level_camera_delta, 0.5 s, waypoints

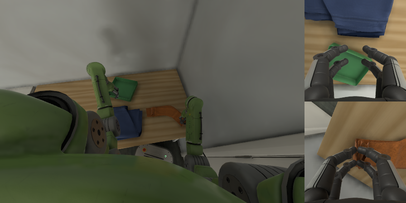R 255 752 237, 9 99 -10, -71 13 69, 0, tips 18 -3 147, 18 12 146, -18 10 147, -18 -3 147. L -295 637 397, -1 100 0, -99 -1 -16, 32, tips 18 24 147, 18 -24 146, -18 -24 146, -18 24 146. Base. Camera 794, 0 88 48, 100 0 0

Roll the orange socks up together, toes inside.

R495488505480500479500t500528481i500463477m500462474r500538470 L500500500501500499501t500501500i500499500m500500500r500501500 B500501500
